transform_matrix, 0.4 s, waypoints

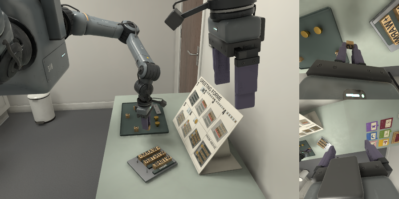R 512 -358 532, 15 -1 -99, -1 -100 1, 94. L 372 215 86, 3 7 -100, -40 -91 -8, 21. Base. Camera 348 -714 697, 4 89 -45, 100 -6 -2
right matrix: 0.989 -0.009 0.146 0.512 -0.007 -1.000 -0.014 -0.358 0.146 0.013 -0.989 0.532; gripper: 0.094
left matrix: 0.914 -0.404 0.033 0.372 -0.406 -0.911 0.070 0.215 0.002 -0.077 -0.997 0.086; gripper: 0.021
base: 0.000 0.000 0.000

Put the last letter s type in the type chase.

right matrix: 0.989 -0.009 0.147 0.512 -0.007 -1.000 -0.013 -0.359 0.147 0.012 -0.989 0.533
left matrix: 0.994 0.113 -0.013 0.374 0.114 -0.988 0.106 0.098 -0.001 -0.107 -0.994 0.088; gripper: 0.012
